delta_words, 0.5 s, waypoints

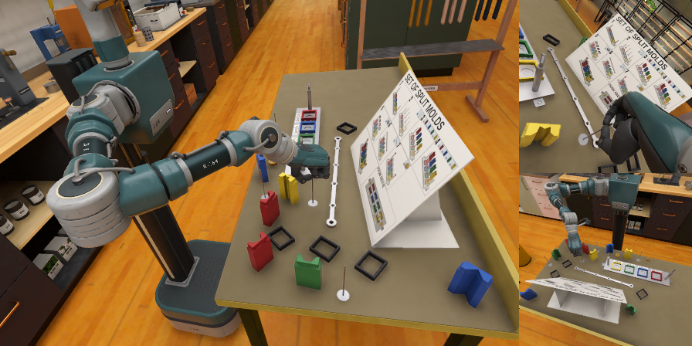R 66 503 575, 11 99 4, 93 -12 35, 0, tips 17 38 106, 19 53 108, 6 44 69, -10 41 62, -22 40 56. Base. Camera 1481, -9 62 78, 99 14 0

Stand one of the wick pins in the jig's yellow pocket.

R right 26 up 25 away 195 ccw 20t500501500i500499499m500500500r500500500l500500500 B500500500
